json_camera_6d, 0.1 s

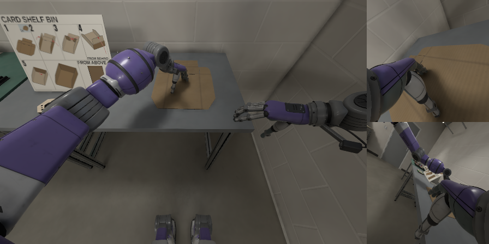R 225 16 407, -39 41 82, -85 -50 -16, 96, tips 15 -12 123, 21 106 124, 4 106 125, -13 107 122. L -18 -190 624, 1 55 83, -58 68 -44, 96, tips 12 11 123, 21 -106 124, 3 -108 125, -13 -107 122. Base. Head 0 55. Camera 1276, 0 -57 -82
{"right": {"position": [0.225, 0.016, 0.407], "rotation": [-0.349, 0.762, -0.545, -0.850, -0.502, -0.158], "gripper": 0.096, "thumb": [0.015, -0.012, 0.123], "index": [0.021, 0.106, 0.124], "middle": [0.004, 0.106, 0.125], "ring": [-0.013, 0.107, 0.122]}, "left": {"position": [-0.018, -0.190, 0.624], "rotation": [0.813, 0.480, -0.331, -0.583, 0.681, -0.443], "gripper": 0.096, "thumb": [0.012, 0.011, 0.123], "index": [0.021, -0.106, 0.124], "middle": [0.003, -0.108, 0.125], "ring": [-0.013, -0.107, 0.122]}, "base": [0.000, 0.000, 0.000], "head": [0.000, 0.959]}

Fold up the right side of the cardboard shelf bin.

{"right": {"position": [0.225, 0.026, 0.414], "rotation": [-0.316, 0.773, -0.550, -0.853, -0.485, -0.191], "gripper": 0.096, "thumb": [0.015, -0.012, 0.123], "index": [0.021, 0.106, 0.124], "middle": [0.004, 0.106, 0.125], "ring": [-0.013, 0.107, 0.122]}, "left": {"position": [-0.019, -0.146, 0.602], "rotation": [0.812, 0.477, -0.336, -0.583, 0.676, -0.451], "gripper": 0.096, "thumb": [0.016, 0.012, 0.123], "index": [0.021, -0.106, 0.124], "middle": [0.004, -0.106, 0.125], "ring": [-0.013, -0.107, 0.122]}, "base": [0.000, 0.000, 0.000], "head": [0.000, 0.959]}
